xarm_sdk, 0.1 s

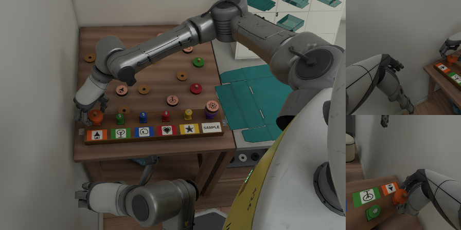R 606 -150 845, -1 -2 -100, 31 95 -2, 39, tips 14 23 134, 26 78 135, 6 78 135, -11 43 69. L 410 46 926, 19 -29 -94, -86 -51 -2, 104, tips 9 10 133, 25 -112 135, 6 -113 135, -11 -113 131. Base. Camera 202 209 1718, 19 -48 -86, -88 -47 7
right.set_servo_cartesian([605.9, -150.3, 845.3, -179.0, 0.0, 162.1])
right.set_gripper_position(317)
right.move_thumb(14.1, 23.0, 133.7)
right.move_index(25.8, 77.8, 135.1)
right.move_middle(6.5, 77.9, 134.9)
right.move_ring(-10.5, 43.4, 69.4)
left.set_servo_cartesian([409.6, 46.5, 926.1, -179.0, -20.4, -59.7])
left.set_gripper_position(850)
left.move_thumb(8.8, 9.9, 133.1)
left.move_index(24.9, -112.5, 134.9)
left.move_middle(6.5, -112.6, 135.3)
left.move_ring(-11.4, -113.3, 131.3)
base.move(0.0, 0.0, 0.0)

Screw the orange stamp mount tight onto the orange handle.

right.set_servo_cartesian([604.1, -148.8, 845.4, -179.6, 0.2, 134.6])
right.set_gripper_position(187)
right.move_thumb(15.1, 44.0, 128.7)
right.move_index(24.7, 65.8, 133.1)
right.move_middle(6.5, 68.4, 132.3)
right.move_ring(-10.5, 43.4, 66.4)
left.set_servo_cartesian([409.5, 45.8, 926.3, -178.9, -20.3, -59.7])
